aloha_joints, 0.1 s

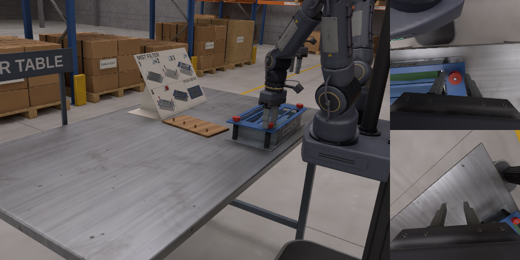R joints 10 11 -15 98 -17 65 -73, 390 -414 192, 0 0 -100, -82 57 0, 39. L joints -11 8 -3 140 -33 39 25, 273 200 94, 1 1 -100, 17 99 2, 43. Torso joints 540. Base. Camera -144 1409 491, 49 -81 -33, -85 -53 5
[-0.200, 0.138, -0.060, 2.446, -0.578, 0.685, 0.442, 0.39, 0.174, 0.183, -0.259, 1.704, -0.305, 1.130, -1.274, 0.35, 0.540, 0.000, 0.000, 0.000]

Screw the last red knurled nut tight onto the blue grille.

[-0.197, 0.138, -0.061, 2.444, -0.577, 0.687, 0.439, 0.35, 0.174, 0.183, -0.259, 1.704, -0.305, 1.130, -1.274, 0.35, 0.540, 0.000, 0.000, 0.000]
